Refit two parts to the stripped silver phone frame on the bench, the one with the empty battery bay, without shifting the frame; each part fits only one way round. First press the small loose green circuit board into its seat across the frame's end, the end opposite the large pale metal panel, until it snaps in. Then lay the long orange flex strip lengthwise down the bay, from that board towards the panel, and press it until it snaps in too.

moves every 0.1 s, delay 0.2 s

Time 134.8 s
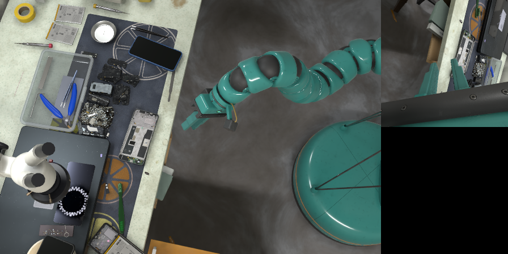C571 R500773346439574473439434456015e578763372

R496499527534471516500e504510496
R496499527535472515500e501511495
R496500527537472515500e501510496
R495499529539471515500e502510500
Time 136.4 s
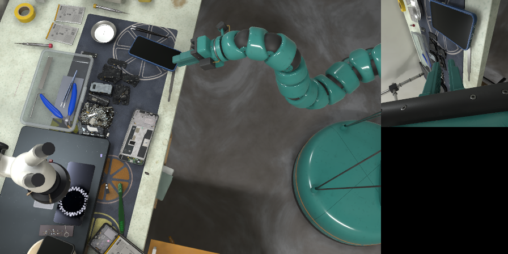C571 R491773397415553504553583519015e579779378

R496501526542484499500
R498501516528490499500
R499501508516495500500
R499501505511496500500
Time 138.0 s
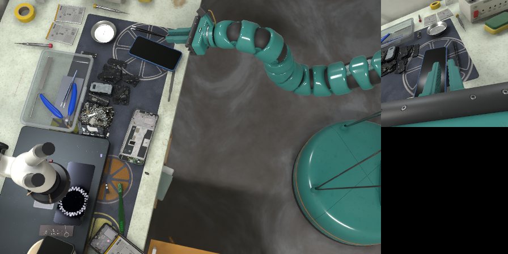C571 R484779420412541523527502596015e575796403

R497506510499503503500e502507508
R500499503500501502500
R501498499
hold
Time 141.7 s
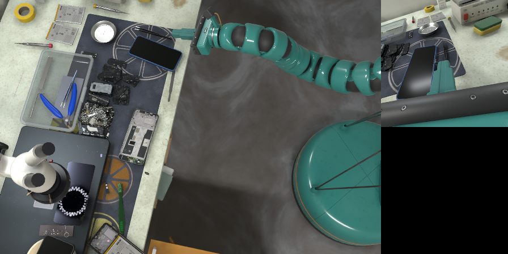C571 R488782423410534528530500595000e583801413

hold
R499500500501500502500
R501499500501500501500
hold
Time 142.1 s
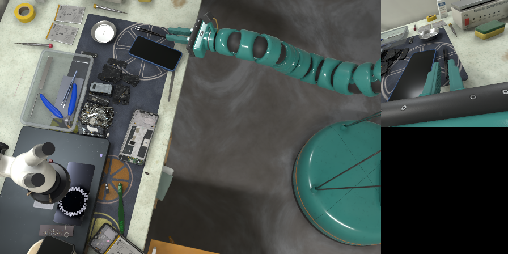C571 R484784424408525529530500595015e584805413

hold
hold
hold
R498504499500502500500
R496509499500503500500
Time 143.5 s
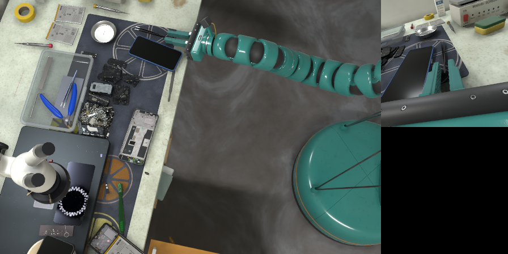C571 R483788425408524532533500595011e585808411

hold
R500500499500500500497
hold
hold
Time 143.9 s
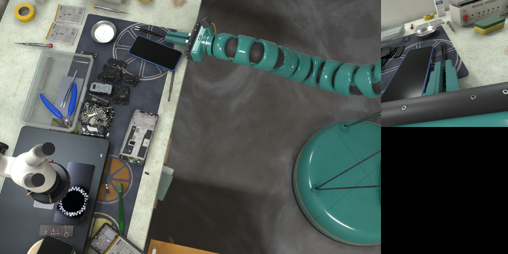C571 R483788425408524532533500594001e585808411

hold
R500500499500500500497
hold
hold
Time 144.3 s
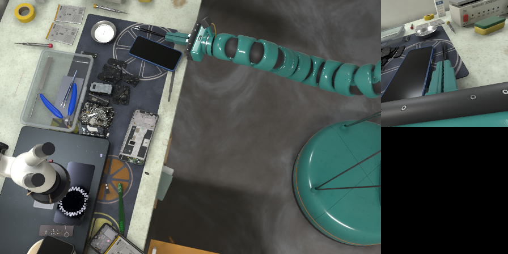C571 R483788425408523532533500594001e585808411

R500497499500500499506
R500494499
R501490499
R501490499
R501493500
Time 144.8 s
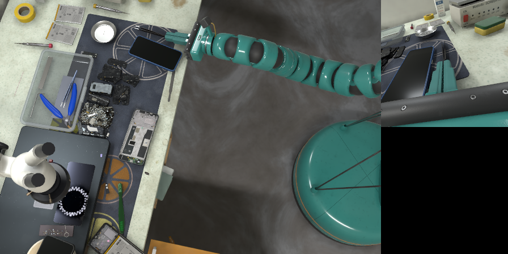C571 R483787424408524532533500594001e584806411

hold
hold
hold
hold
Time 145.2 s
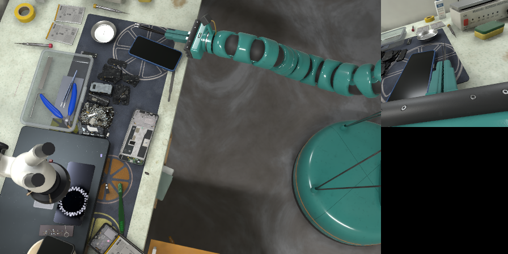C571 R483785425408524532533500594001e584805411

hold
R506485493496499501500
R511471487491499501500
R515463477484499502500
R515466468476499502500
R514470456466500505500
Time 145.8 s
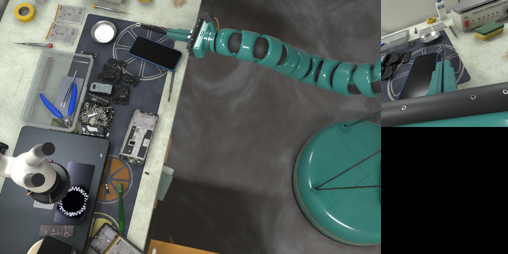C571 R486778421408526529532508594001e582800410

R512476447458502506500e490487461
R512483441453503505500e493491452
R513486438450503504500e497492447
R513489437449504502500
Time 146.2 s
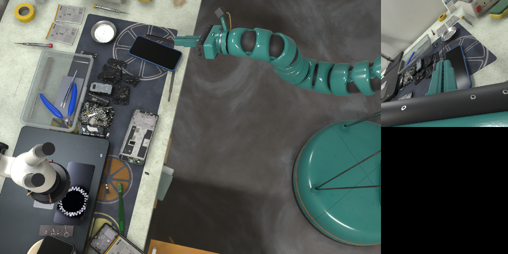C571 R492767403406531515531556577001e579794396

R514493436450504499500
R516495436452504497500
R516497436454504495500
R517500436457504493500
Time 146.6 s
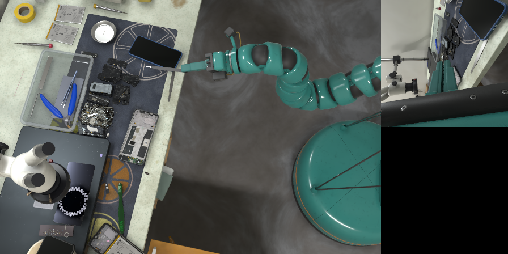C571 R498764377406534496533593519001e581791374

R518504437460503491500e522492450
R520507438463502489500
R521509439466502488500
R523511441468503488500
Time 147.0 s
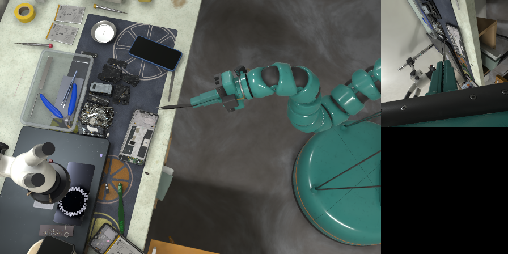C571 R505765351410537479543582461001e590788353

R525513442469503487500
R527516444470503485500
R527521447473503484500
R522534457478504485500
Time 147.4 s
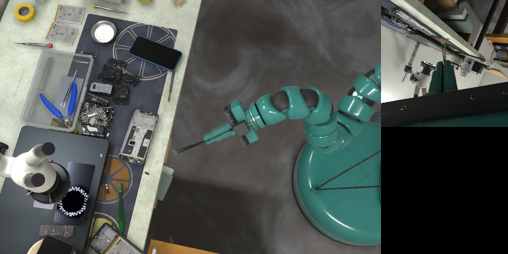C571 R515770326416540464552546428001e603787338

R515547469483504487500e530519486
R509555480489504490500
R505559487493503492500
R503561490496502494500
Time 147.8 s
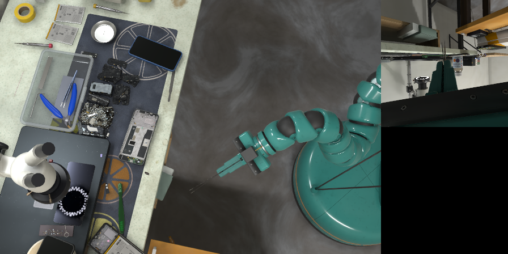C571 R523786310422545456554511416001e615794331

R501561492497501496500
R500560493499500497500
R498560493500500498500
R495559490500499498500
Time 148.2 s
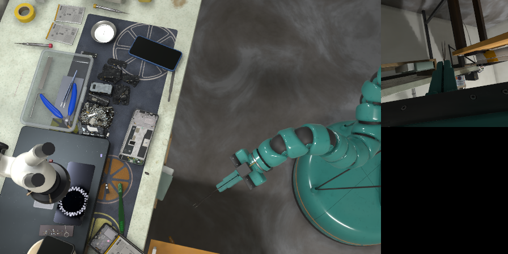C571 R523812306425549455552501414001e621809334

R491559488501499498500
R485555486
R481552485502499499500
R479550484
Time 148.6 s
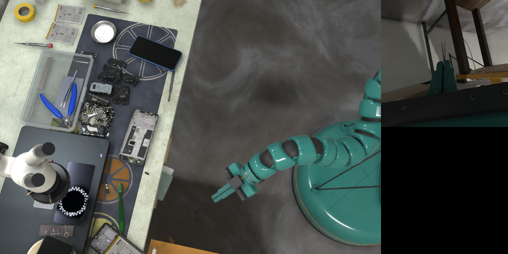C571 R520837301427552455552500415001e619821338

R477547483501499499500
R477544484501499498500
R478541485
R479536488501499499500
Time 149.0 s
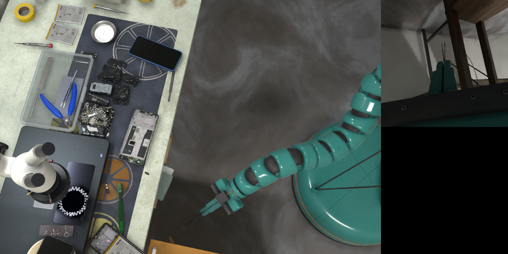C571 R511858293428554456552500415001e606827343

R482530491
R489518496
hold
hold
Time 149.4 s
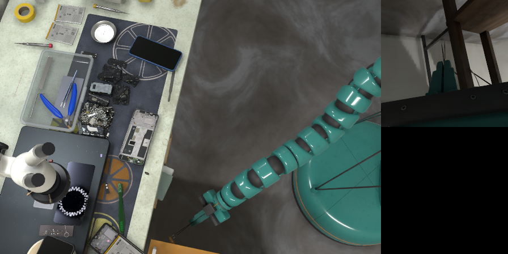C571 R503872288429555456553500415001e594827346

R498497501
hold
hold
R500499500500500500500
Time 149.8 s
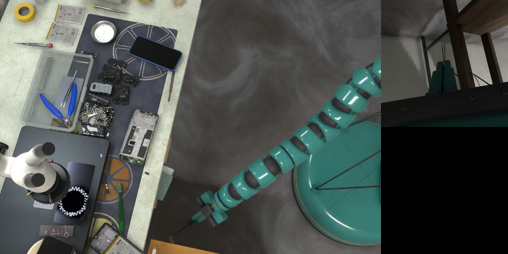C571 R503873288430556456553500415001e593827347

R499499501
hold
hold
hold
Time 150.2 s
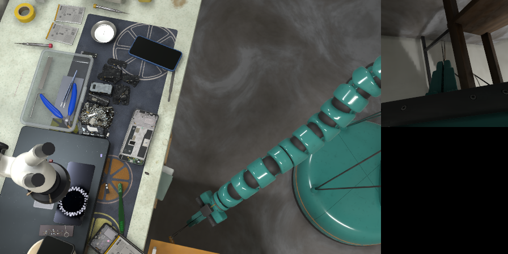C571 R502873288430556456553500415001e593827347

hold
R500501499
R500504499e499504500
R501509500e499509501
R501513501e500515501
R500516500e500518500
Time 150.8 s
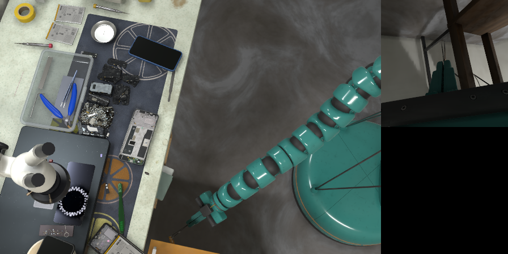C571 R502875288430556456553500415001e593829347

R499521501e499520500
R500523500e498519501
R501523499e499521500
R501523501e500522501
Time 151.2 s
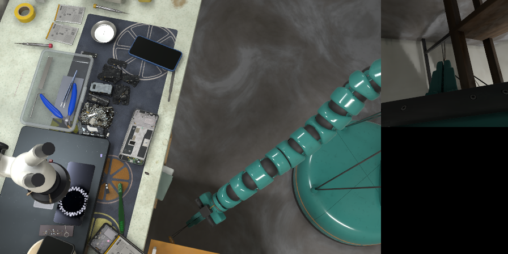C571 R502883288430556456553500415001e592836347

R501520500e500521500
R501519500e500520500
R501520500e500520500
R500519500e499519500
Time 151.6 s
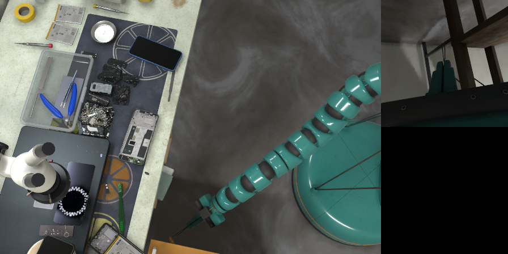C571 R502892288430556456553500415001e593845347

R500518500e499519500
R500518500e500520500
R501521500e500521500
R500518500e500520500
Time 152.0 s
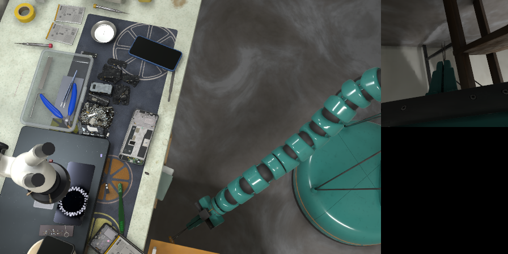C571 R502900288430556456553500415001e592854347

R500519500e499520501
R500520500e500521501
R501522500e500523500
R501522500e500523500
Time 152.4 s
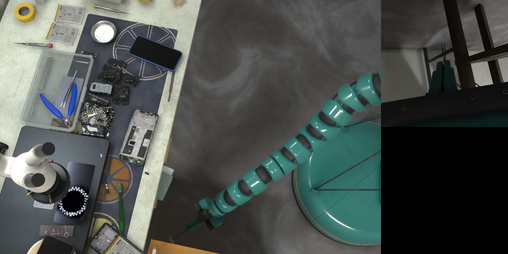C571 R502909288430556456553500415001e592862347

R501521500e500522500
R500519500e500521500
R500520500e499521500
R500521499e499521500
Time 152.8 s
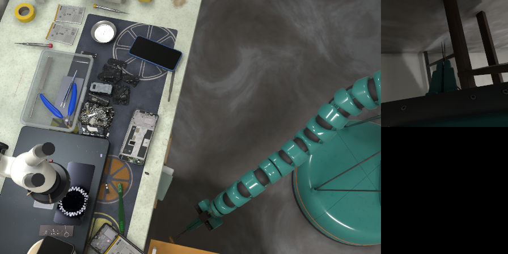C571 R502918288430556456553500415001e593872347

R500522500e499522500
R500520500e500521500
R501519500e500520500
R501519500e500520500
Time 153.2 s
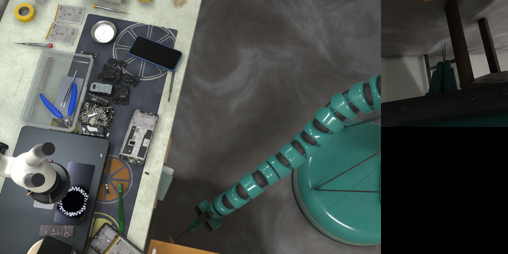C571 R502927288430556456553500415001e592881347

R500519500e500521500
R500521500e500522500
R500520500e500521500
R500519500e500520500
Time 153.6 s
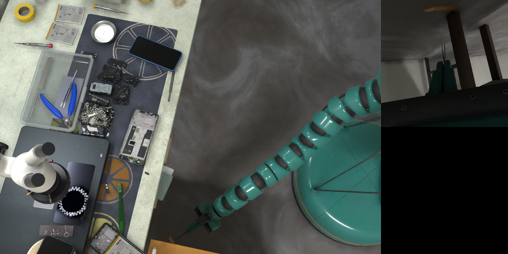C571 R502936288430556456553500415001e592889347

R500518500e500519500
R500518500e500519501
R500516500e500520500
R500514501e501519500
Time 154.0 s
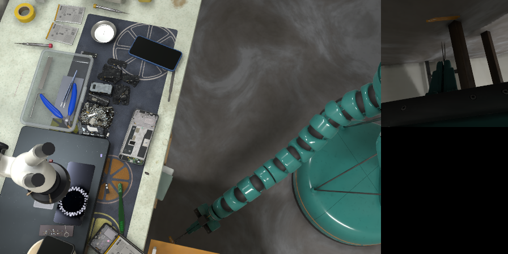C571 R502944288430556456553500415001e592898347

R500509500e501513500
R500504499e500506500
hold
hold
